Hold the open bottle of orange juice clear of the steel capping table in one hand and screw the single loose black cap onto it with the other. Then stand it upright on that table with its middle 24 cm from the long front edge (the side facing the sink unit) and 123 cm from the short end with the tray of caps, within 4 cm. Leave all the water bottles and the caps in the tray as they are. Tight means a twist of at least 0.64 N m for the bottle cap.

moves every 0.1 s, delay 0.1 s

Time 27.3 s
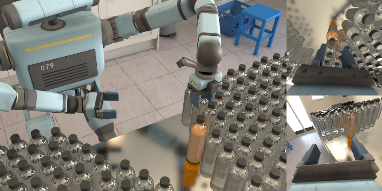C540 R476698467600500499499500400090e375635412 L548668440500600500584500554046e558625539

L499497502
hold
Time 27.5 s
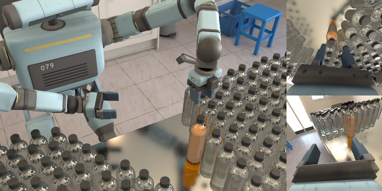C540 R476698467600500499499500400090e375635412 L548666441500600500584500554046e558625540

hold
hold
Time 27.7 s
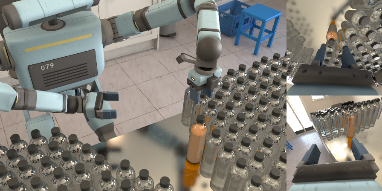C540 R476698467600500499499500400090e375635412 L548666441500600500584500554046e558625540

hold
hold
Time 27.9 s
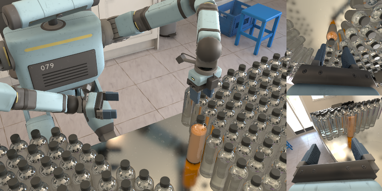C540 R476698467600500499499500400090e375635412 L548666441500600500584500554046e558625540

hold
hold
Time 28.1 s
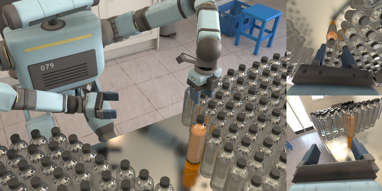C540 R476698467600500499499500400090e375635412 L548666441500600500584500554046e558625540

hold
hold
